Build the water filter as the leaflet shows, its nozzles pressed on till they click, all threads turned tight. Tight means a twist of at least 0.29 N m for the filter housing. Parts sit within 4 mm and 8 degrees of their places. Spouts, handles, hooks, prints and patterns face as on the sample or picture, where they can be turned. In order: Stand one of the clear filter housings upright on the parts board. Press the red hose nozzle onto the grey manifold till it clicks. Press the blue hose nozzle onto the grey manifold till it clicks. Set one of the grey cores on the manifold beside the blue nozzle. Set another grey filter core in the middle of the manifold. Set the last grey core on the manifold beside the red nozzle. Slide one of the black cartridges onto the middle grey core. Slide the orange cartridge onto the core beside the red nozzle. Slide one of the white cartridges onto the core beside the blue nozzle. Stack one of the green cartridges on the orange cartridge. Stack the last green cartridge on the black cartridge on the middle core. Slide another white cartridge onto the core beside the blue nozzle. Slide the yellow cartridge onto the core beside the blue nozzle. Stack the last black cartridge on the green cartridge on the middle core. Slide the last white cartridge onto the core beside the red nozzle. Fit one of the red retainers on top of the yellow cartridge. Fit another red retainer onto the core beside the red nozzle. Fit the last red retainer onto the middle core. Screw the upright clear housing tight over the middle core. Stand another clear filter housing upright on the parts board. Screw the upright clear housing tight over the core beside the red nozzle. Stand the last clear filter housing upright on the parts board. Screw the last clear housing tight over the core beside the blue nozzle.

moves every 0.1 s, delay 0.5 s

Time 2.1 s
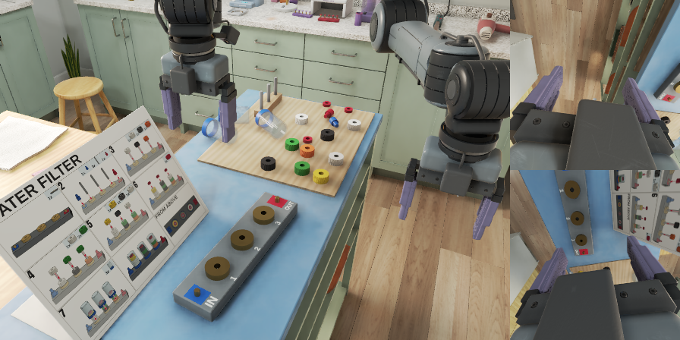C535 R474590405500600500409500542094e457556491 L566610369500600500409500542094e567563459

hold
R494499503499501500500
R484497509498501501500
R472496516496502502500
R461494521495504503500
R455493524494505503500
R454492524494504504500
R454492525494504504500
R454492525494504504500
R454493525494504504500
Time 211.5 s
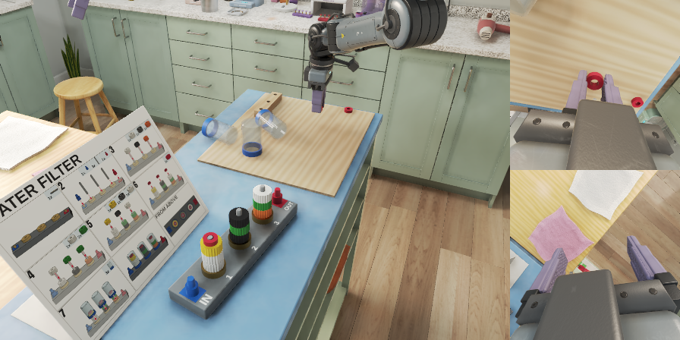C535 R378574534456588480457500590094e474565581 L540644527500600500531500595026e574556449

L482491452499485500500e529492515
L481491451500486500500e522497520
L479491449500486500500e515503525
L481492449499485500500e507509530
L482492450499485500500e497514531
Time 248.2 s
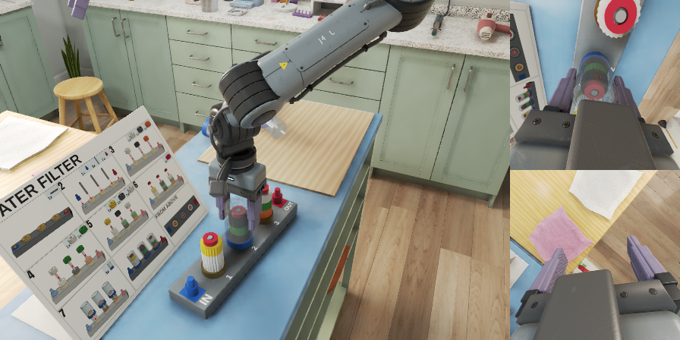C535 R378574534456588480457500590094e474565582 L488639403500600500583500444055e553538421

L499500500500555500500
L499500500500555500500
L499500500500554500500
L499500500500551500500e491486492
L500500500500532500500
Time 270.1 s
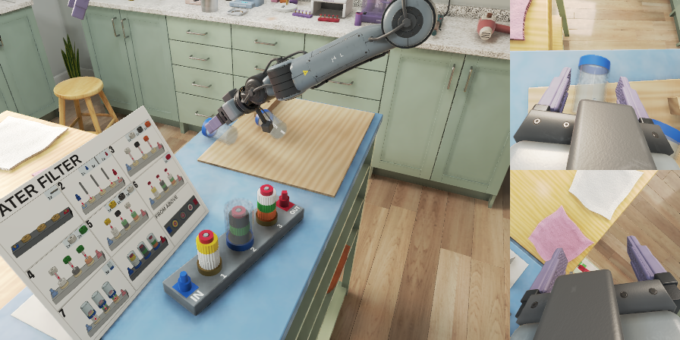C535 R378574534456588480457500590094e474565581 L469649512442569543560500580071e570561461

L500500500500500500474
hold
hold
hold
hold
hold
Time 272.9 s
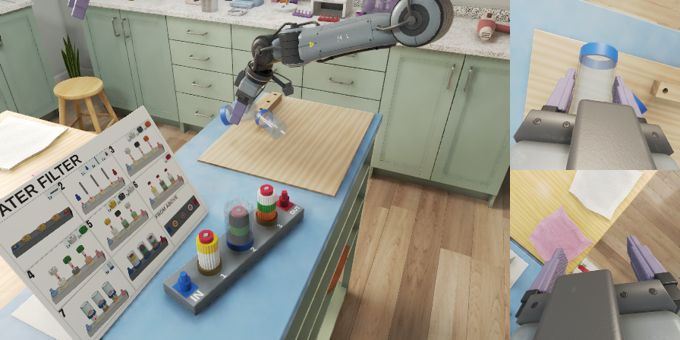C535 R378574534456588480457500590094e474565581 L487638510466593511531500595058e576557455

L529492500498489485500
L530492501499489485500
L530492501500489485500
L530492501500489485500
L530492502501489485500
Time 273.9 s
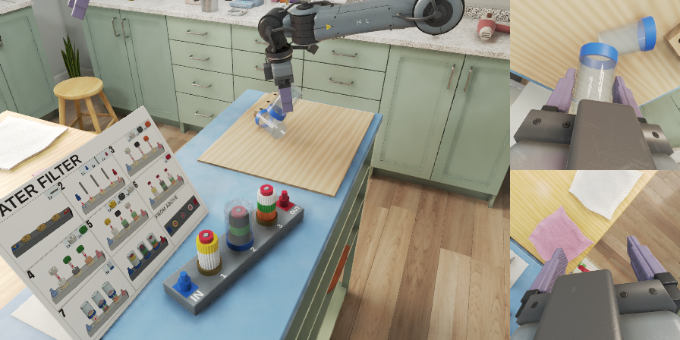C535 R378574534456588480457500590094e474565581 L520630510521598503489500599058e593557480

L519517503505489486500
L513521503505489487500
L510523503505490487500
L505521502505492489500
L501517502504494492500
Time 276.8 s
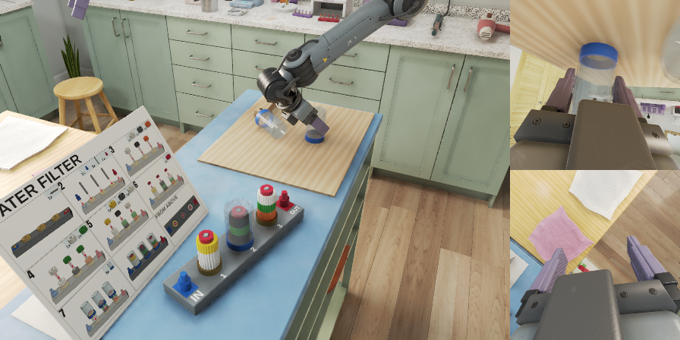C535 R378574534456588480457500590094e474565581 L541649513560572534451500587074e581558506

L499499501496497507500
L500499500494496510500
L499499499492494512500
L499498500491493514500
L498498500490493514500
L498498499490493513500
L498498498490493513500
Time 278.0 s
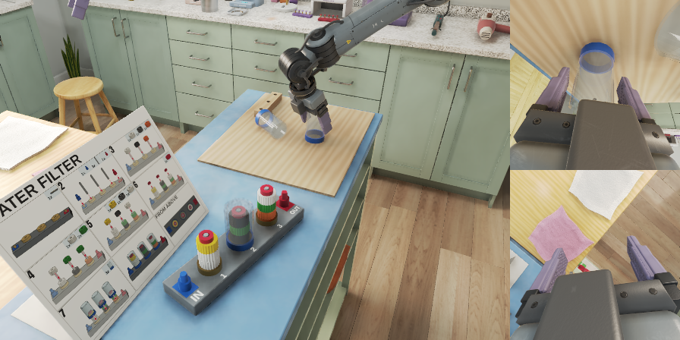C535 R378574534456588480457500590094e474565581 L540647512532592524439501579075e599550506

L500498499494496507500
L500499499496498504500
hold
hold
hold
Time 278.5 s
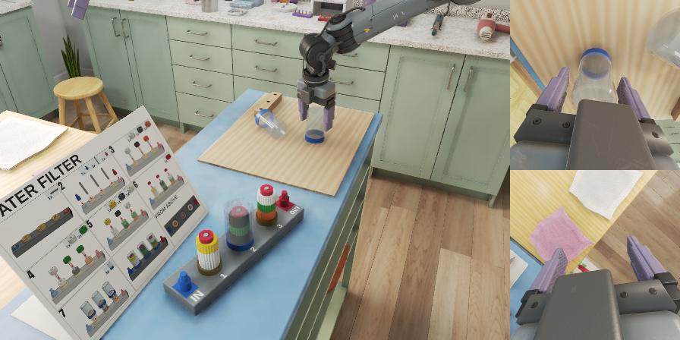C535 R378574534456588480457500590094e474565581 L539646512505600504428500570075e610546489

L500500500501501499470
hold
hold
hold
hold
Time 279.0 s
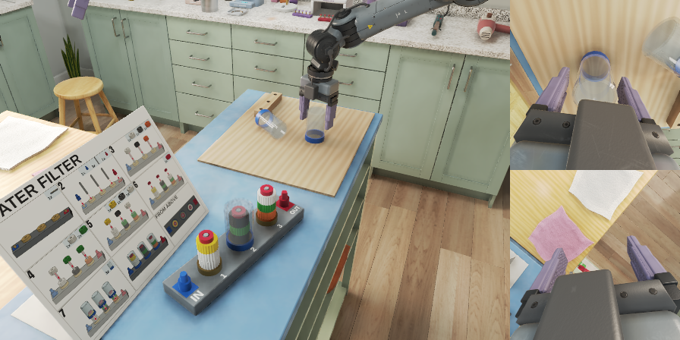C535 R378574534456588480457500590094e474565581 L539645511500600499426500567075e610546488

hold
hold
hold
L496496490500499500500
L491492478500498500500
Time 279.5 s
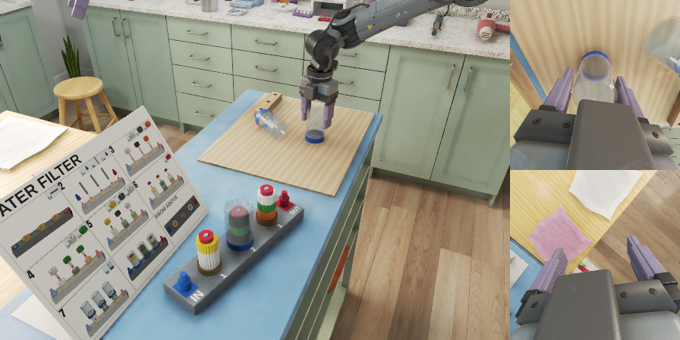C535 R378574534456588480457500590094e474565581 L538645511500600500427500568055e610546488

L486488465500497500500
L483484457500496500500
L481482453500495500500
L480482453500495500500
L481483453500495500500
L481483452500495500500
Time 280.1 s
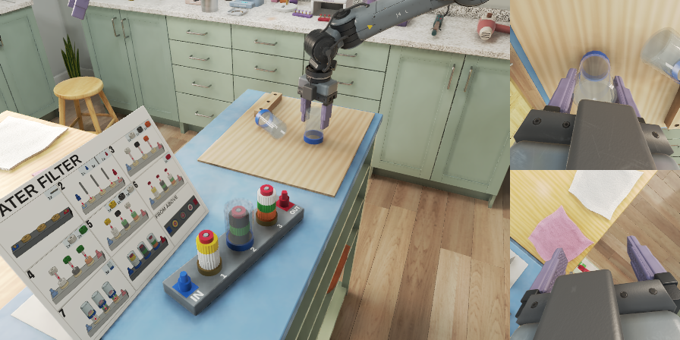C535 R378574534456588480457500590094e474565581 L536643505501600500425500567055e611545487

L481483452500496500500
L482483452499496500500
L482483452499495500500
L481483451500495500500
L480483452500495500500
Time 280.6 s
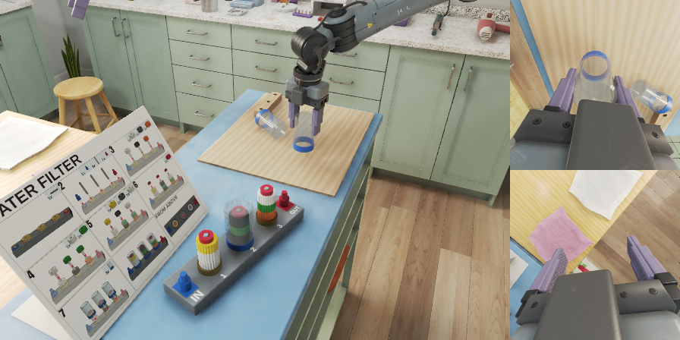C535 R378574534456588480457500590094e474565581 L526634482500600501420500560055e609546496

L481483453499495500500
L482483452499496499500
L481482452500496500500
L481482452500495500500
L482485455500495500500
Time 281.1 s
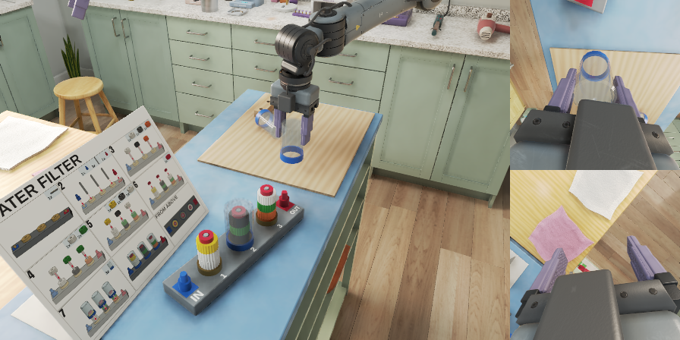C535 R378574534456588480457500590094e474565581 L516625456500600501415499553055e588555508

L487494466499497500500
L492502480499498500500
L497505491
hold
L500501500500500500500
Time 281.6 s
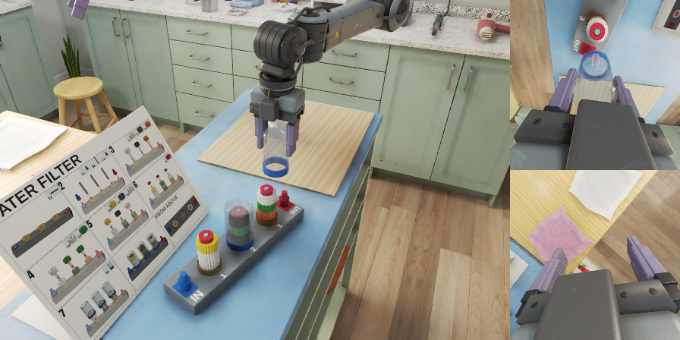C535 R378574534456588480457500590094e474565581 L505615427500600501410500545055e564564492

hold
hold
hold
L501508501
L501517501
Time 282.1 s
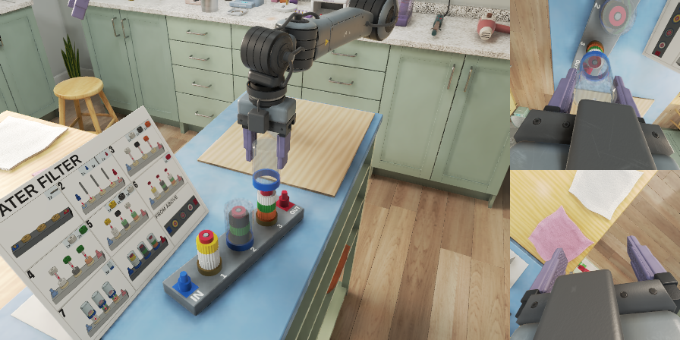C535 R378574534456588480457500590094e474565581 L502615419500600501409500542055e560565487

L501526501
L500531500
L500532500
L500528500
L500519500
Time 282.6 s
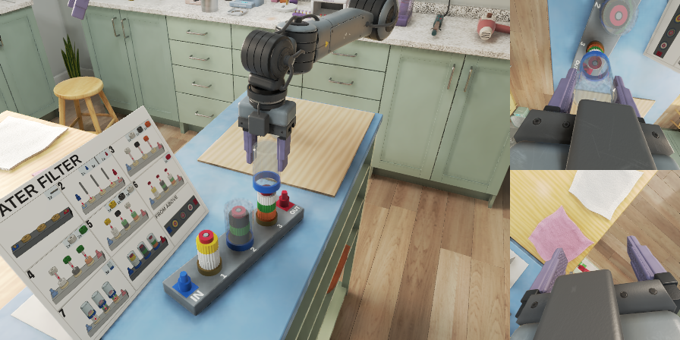C535 R378574534456588480457500590094e474565581 L502619419500600501409500542055e561565488

L500511500
L500505500
L500501500
hold
hold
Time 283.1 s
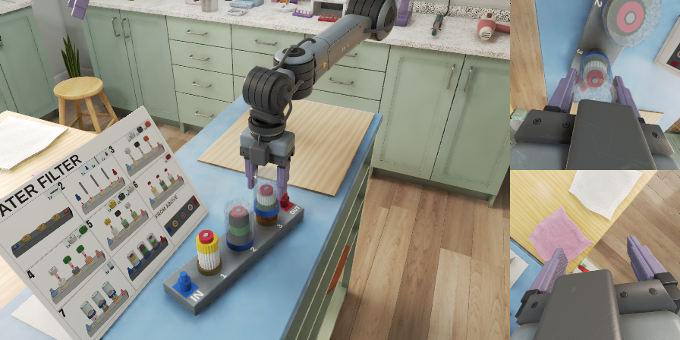C535 R378574534456588480457500590094e474565581 L502633419500600501409500542055e560565487

L500501500
L500503499
L500505499
L500505500
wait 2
L500502500500522500500
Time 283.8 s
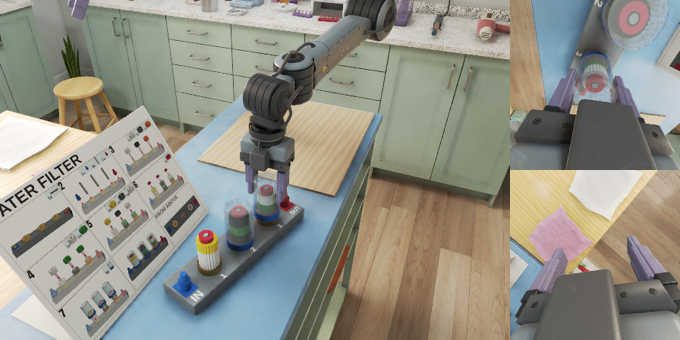C535 R378574534456588480457500590094e474565581 L502636419500600501409500542055e559565487

L500502500500545500500
L500502500500554500500
L500502500500555500500
L500502500500555500500
L500502500501555501500
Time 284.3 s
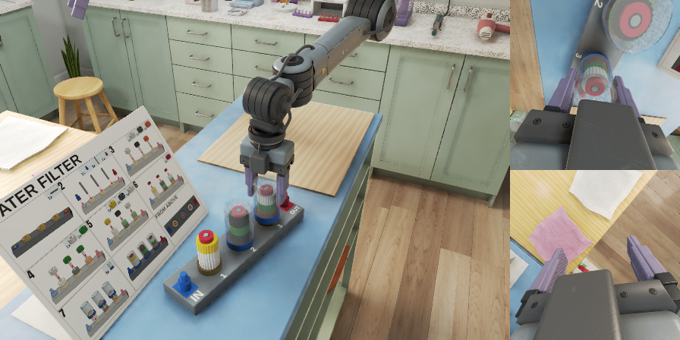C535 R378574534456588480457500590094e474565581 L502637419501600500411500546055e559565486

L500502500501555501500
L500502500501555500500
L500502500501555500500
L500502500501555500500
L500502500501555500500
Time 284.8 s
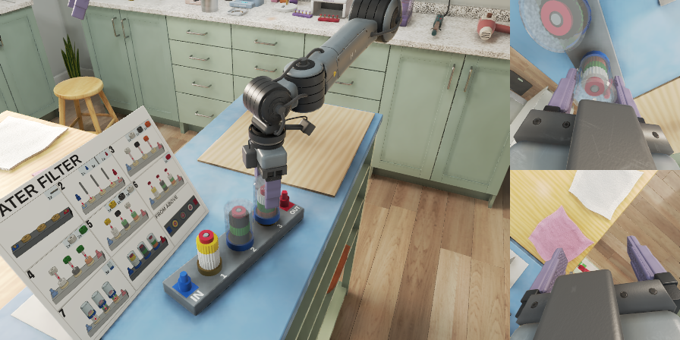C535 R378574534456588480457500590094e474565581 L502637419500600500491500600055e562565482

L500502500501556500500
L500501500501556500500
L500501500501555500500
L500501501501555500500
L500501501501555500500e508488468
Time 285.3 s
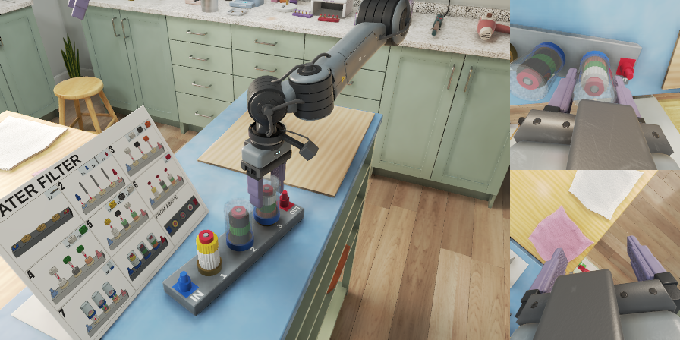C535 R378574534456588480457500590094e474565581 L502637419500600500581500559055e564564471

L500501501501555500500
L500501501501555500500e505487473
L500501501501555500500
L500501501501554500500
L500501501501554500500e501488479
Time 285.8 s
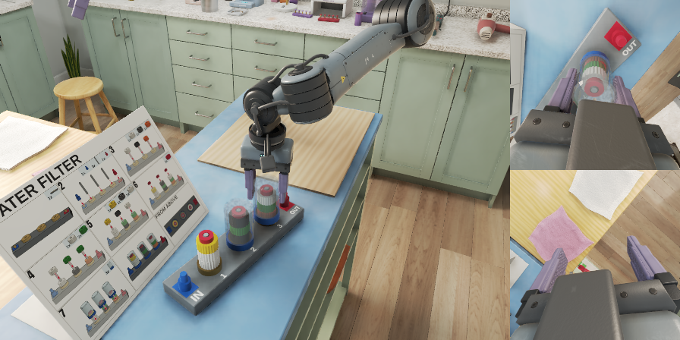C535 R378574534456588480457500590094e474565581 L502637419500600500592500461055e570558453

L500501501501554500500
L500501501501554500500
L500500501500552500500e498482476
L500500501500539500500e497482477
L500500501501526500500e496485481
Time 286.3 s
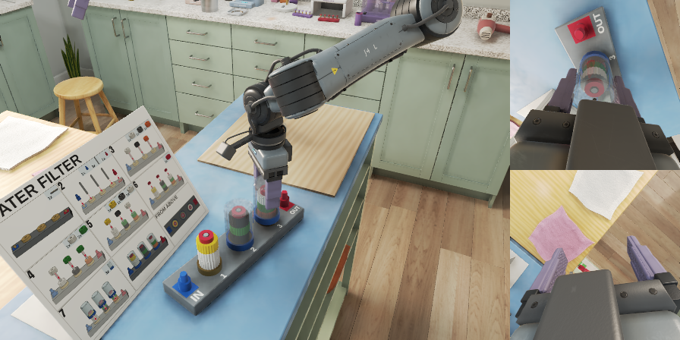C535 R378574534456588480457500590094e474565581 L502637419500600500513500401055e573551439

L500500501500520500500e496487484
L500500501501519500500e495487485
L499500501501519500500e492482481
L500500501501515500500e490479479
L500500501501508500500
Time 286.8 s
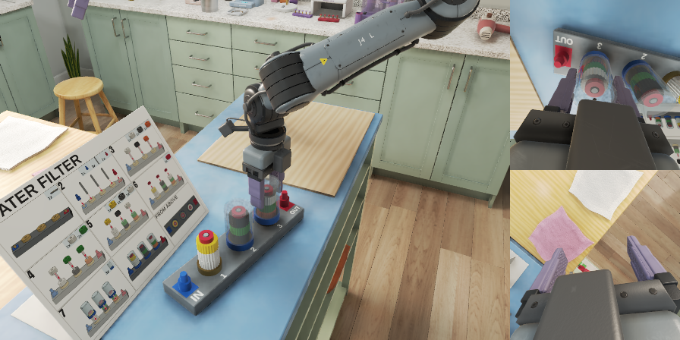C535 R378574534456588480457500590094e474565581 L502638419500600500432500426055e572542427

hold
hold
L501500501500500500510
hold
hold
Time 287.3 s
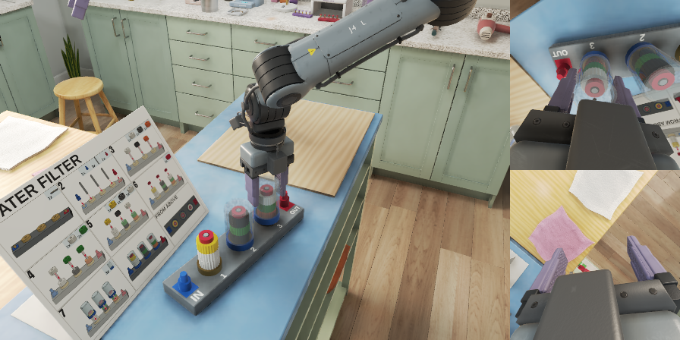C535 R378574534456588480457500590094e474565582 L502638419500600500413500452055e568534419

hold
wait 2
L499500499500492500500
L499500499500471500500
L500500500500454500500
L501500500500448499500
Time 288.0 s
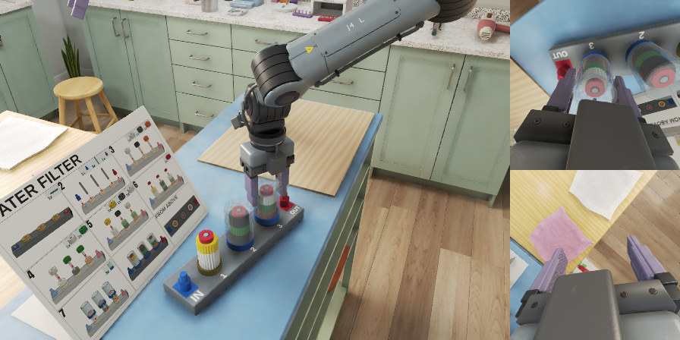C535 R378574534456588480457500590094e474565581 L502638419500600500412500452065e569534419

L500500500500448499500
L499500500500448500500
L500501500500448500500
L500501500500447500500
L500500500500447500500
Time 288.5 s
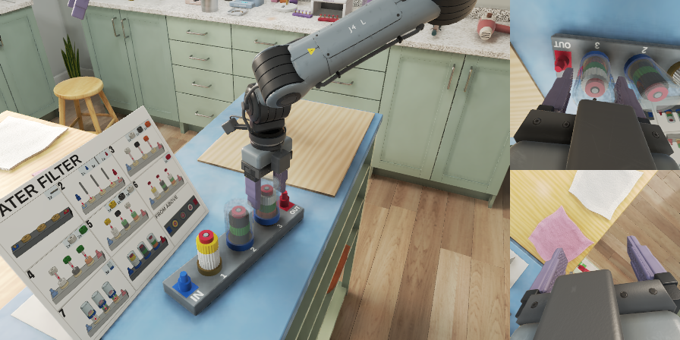C535 R378574534456588480457500590094e474565581 L502638419500600501445501417065e570537421

L501500500500447499500
L500500500500448499500e501513516
L499500500499448500500
L500500501499448500500
L500500500500448499500
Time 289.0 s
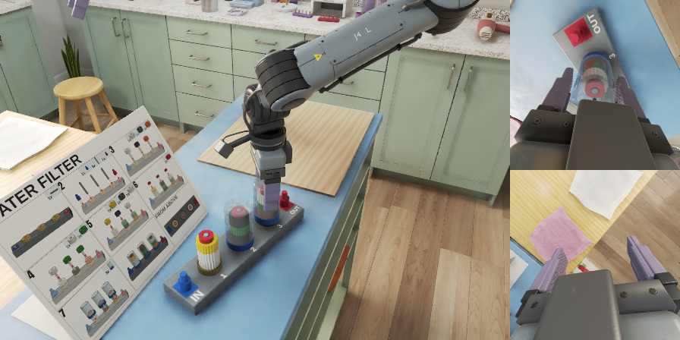C535 R378574534456588480457500590094e474565581 L502638419500600501540501408065e572542427

L500500500500447499500
L499500500500447500500e498514521
L500500500500448500500
L500501500500448500500
L500500500500448499500
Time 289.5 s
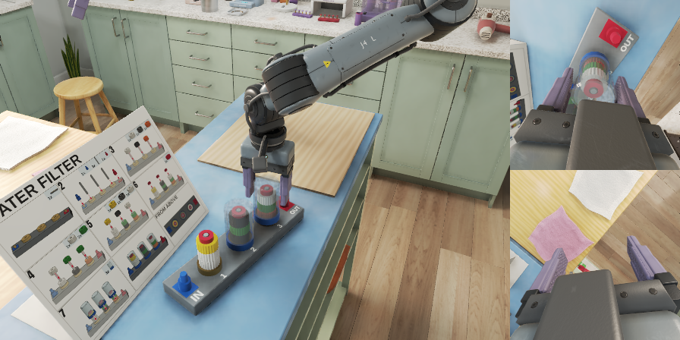C535 R378574534456588480457500590094e474565581 L502638419500600500597500474065e573547434

L500500500500448499500e493514527
L499500500499448500500
L500501501500448499500
L500500500500447499500
L499500500500448500500
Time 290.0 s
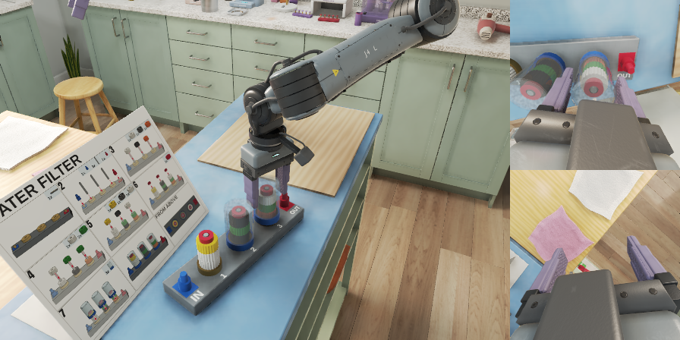C535 R378574534456588480457500590094e474565581 L502638419500600501567500574065e571555447

L501500500499448500500
L500500499499448499500
L500500500500448499500
L499499500500448500500
L500500500499448500500
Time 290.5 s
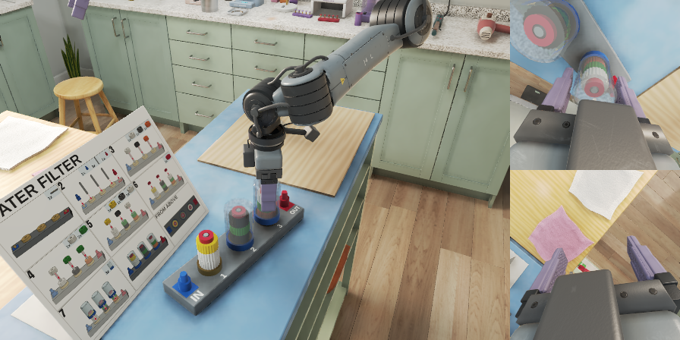C535 R378574534456588480457500590094e474565581 L502638419500600501473499596065e566562464

L500500500499448499500
L500500500500449499500
L499499500499449500500
L500500500499448500500
L501500500499448500500
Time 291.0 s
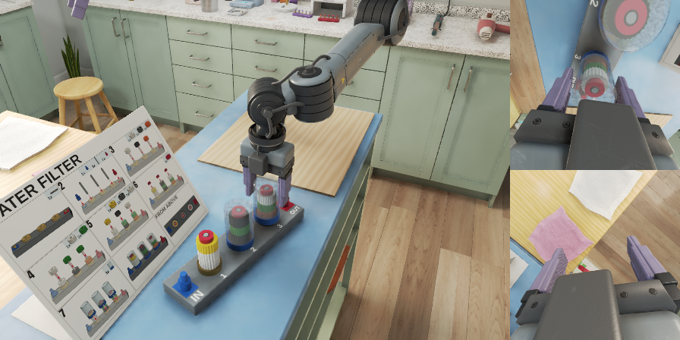C535 R378574534456588480457500590094e474565581 L502638419500600501404500529065e562565478

L500500499500448499500
L500500499500448499500
L499500500499448500500
L500500500499448500500
L500500500500448499500e496500501
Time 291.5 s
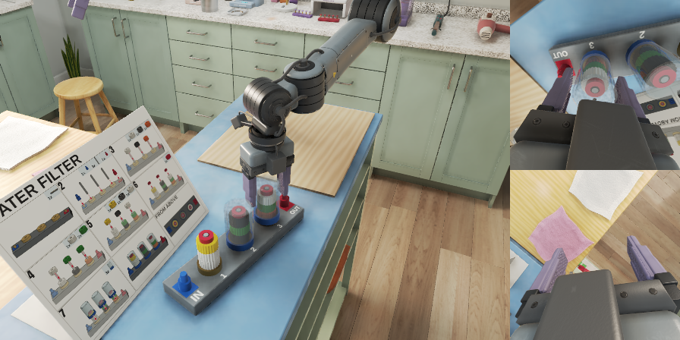C535 R378574534456588480457500590094e474565581 L502638419500600501423501436065e560565485

L500500499500448499500
L501500499500448499500
L500500501500448500500
L499500501499457500500e484500501
L500500500500477499500
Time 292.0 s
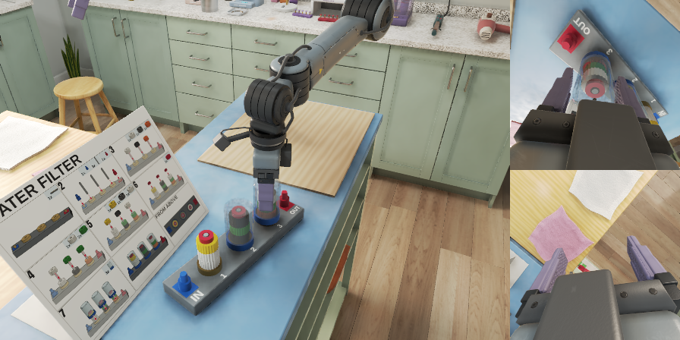C535 R378574534456588480457500590094e474565581 L502638419500600501512501401065e557565488

hold
hold
L500500500499500500481
hold
L500500500
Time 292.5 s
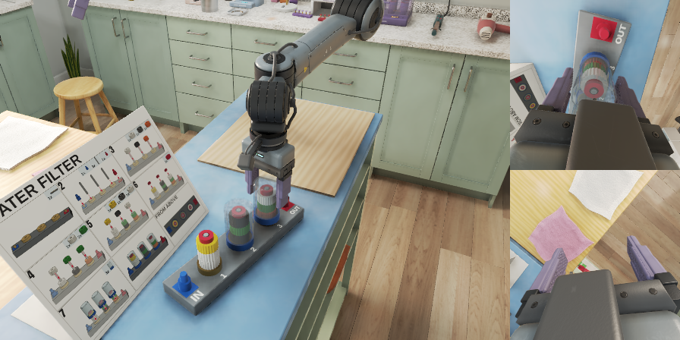C535 R378574534456588480457500590094e474565582 L502638419500600501585501447065e550565489

hold
hold
hold
hold
hold
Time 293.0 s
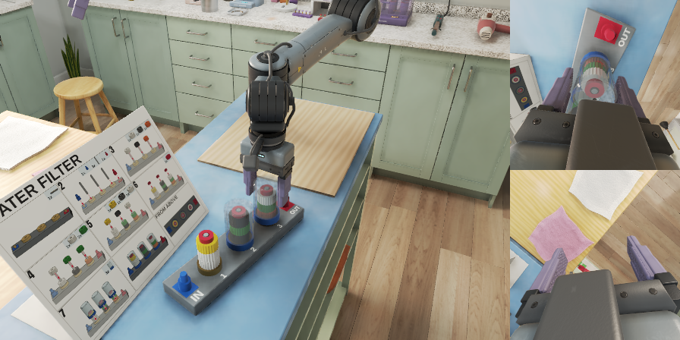C535 R378574534456588480457500590094e474565582 L502638419500600500586500449065e551565488

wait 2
L500500500500523500500
L500500500500546500500
L500500500500554500500
L500500500500555500500
L500500500501556500500
L500500500501555500500
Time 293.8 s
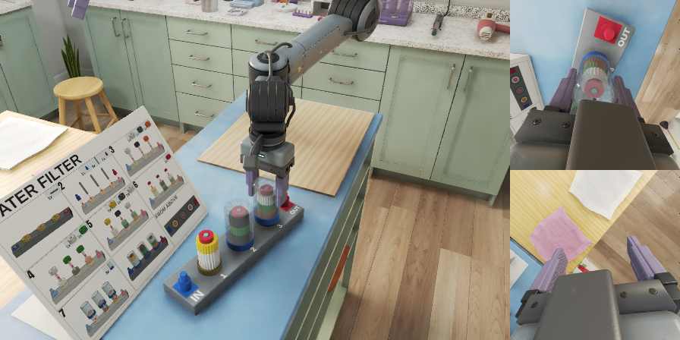C535 R378574534456588480457500590094e474565582 L502638419500600500584500445055e552565488

L500500500501554500500
L500500500501554500500
L500500500501554500500
L500500500501554500500e505499491
L500500500501554500500
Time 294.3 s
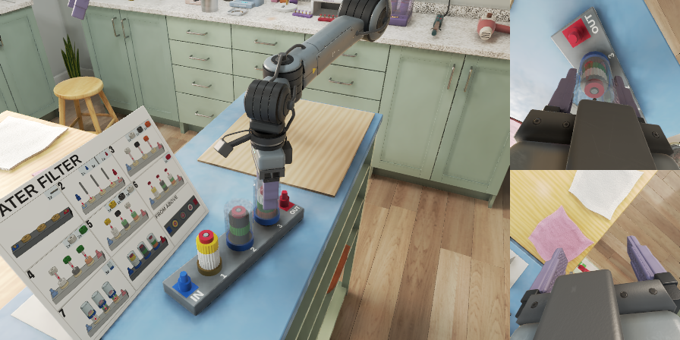C535 R378574534456588480457500590094e474565582 L502638419500600500507500400055e557565488

L500500500501554500500
L500500501501555500500
L500500501501554500500
L500500501501554500500e502499481
L500500501501554500500
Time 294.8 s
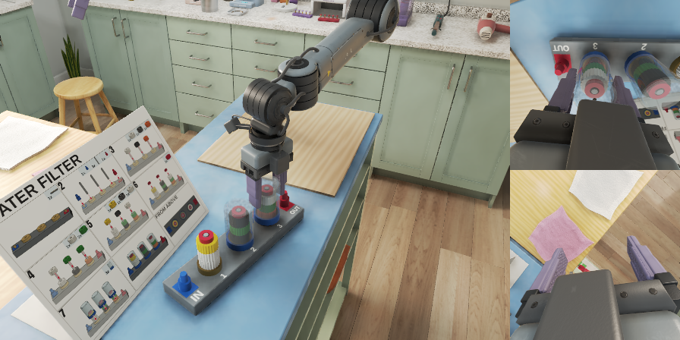C535 R378574534456588480457500590094e474565581 L502638419500600500412500452055e561565484

L500500500501554500500
L500500500501554500500
L500500500501554500500
L500500500501554500500
L500500500501555500500
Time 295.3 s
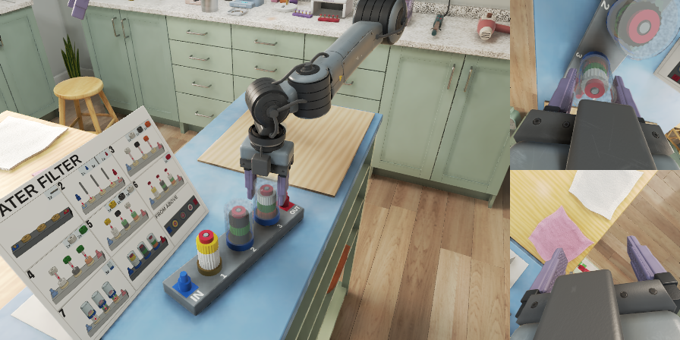C535 R378574534456588480457500590094e474565581 L502638419500600500414500551055e563564475

L500500500501554500500
L500500500501554500500
L500500500501554500500
L500500500501554500500
L500500500501554500500
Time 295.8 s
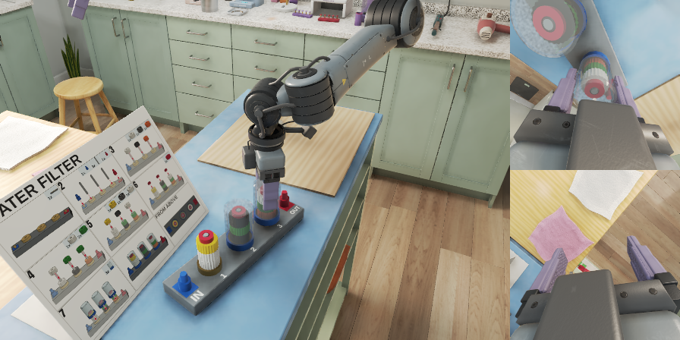C535 R378574534456588480457500590094e474565581 L502638419500600500500500600055e568561459

L500500500501554500500
L500500500501554500500e501488480
L500500500501554500500
L500500500501554500500
L500500500501554500500
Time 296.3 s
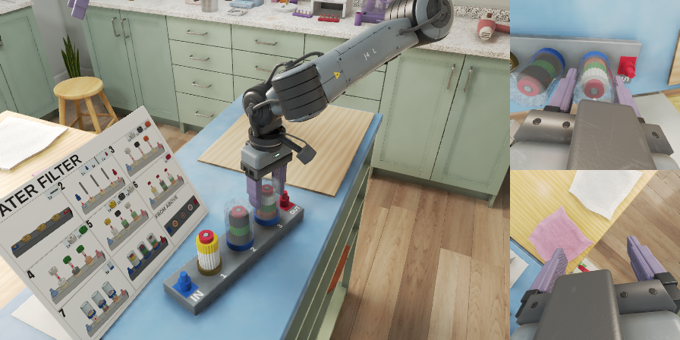C535 R378574534456588480457500590094e474565581 L502638419500600500580500560055e572554445

L500501500501555500500
L500501500501555500500
L500501500501554500500e496490488
L500501500501554500500
L500501500501555500500
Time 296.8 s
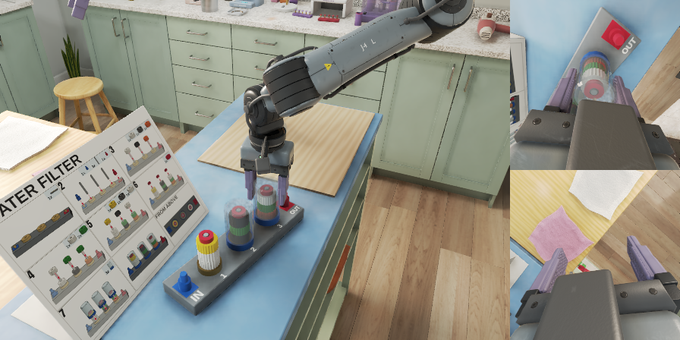C535 R378574534456588480457500590094e474565581 L502638419500600500588500453055e572546432

L500501500501555500500
L500501500501554500500
L500501500501554500500
L500501501501551500500
L500500501501532500500e497497496
